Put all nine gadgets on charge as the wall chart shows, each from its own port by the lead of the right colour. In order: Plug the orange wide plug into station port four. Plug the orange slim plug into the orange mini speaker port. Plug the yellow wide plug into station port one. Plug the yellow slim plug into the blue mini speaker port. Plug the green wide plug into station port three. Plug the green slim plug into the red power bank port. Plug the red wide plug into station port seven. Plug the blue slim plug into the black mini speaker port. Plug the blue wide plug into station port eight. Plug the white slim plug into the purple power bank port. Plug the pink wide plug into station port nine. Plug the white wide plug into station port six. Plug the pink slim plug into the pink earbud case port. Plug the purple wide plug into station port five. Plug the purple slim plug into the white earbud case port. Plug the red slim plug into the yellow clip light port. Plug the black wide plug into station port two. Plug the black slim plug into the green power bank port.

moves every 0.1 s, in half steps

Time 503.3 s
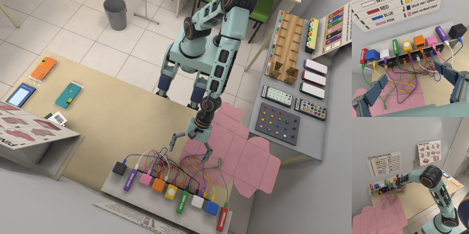C567 R536722293477579443407501538138e563606396

hold
hold
hold
hold
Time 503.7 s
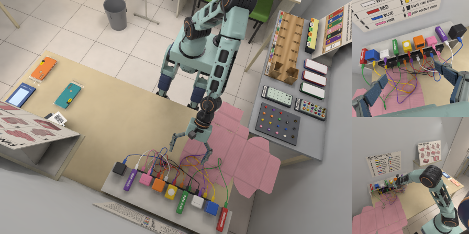C567 R536722293477579443408500538138e562606396

hold
hold
hold
hold
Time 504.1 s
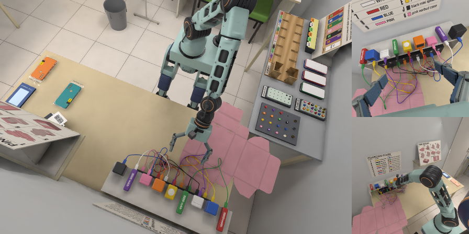C567 R536722293477579443408500538138e562606396

done
